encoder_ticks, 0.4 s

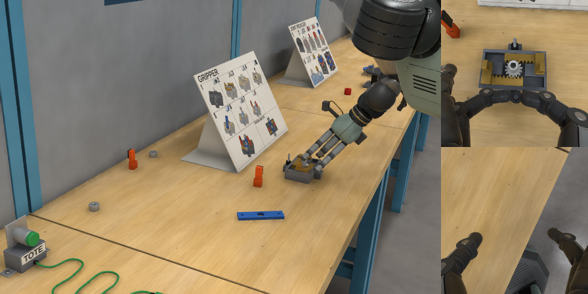R joints 108 41 -123 125 -72 -22 -73, 502 -248 144, 35 -17 -92, -44 -90 0, 89, tips 0 -54 146, 23 103 129, 0 53 147, -23 102 129. L joints 103 -21 -134 116 -77 -13 -11, 406 74 69, 45 38 -81, 58 -81 -6, 9, tips 0 16 129, 23 -81 144, 0 -11 130, -23 -89 140. Torso joints 826. Base. Camera -632 969 619, 81 -45 -37, -47 -88 4
3281,2511,653,3465,1223,1800,1223,89,0,-54,146,23,103,129,0,53,147,-23,102,129,3225,1813,528,3369,1168,1903,1928,9,0,16,129,23,-81,144,0,-11,130,-23,-89,140,826,0,0,2048

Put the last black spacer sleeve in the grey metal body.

3281,2511,653,3465,1223,1801,1223,89,0,-54,145,23,102,129,0,53,147,-23,103,129,3225,1817,525,3374,1170,1898,1930,0,0,13,127,23,-81,143,0,-5,128,-23,-91,139,826,0,0,2048
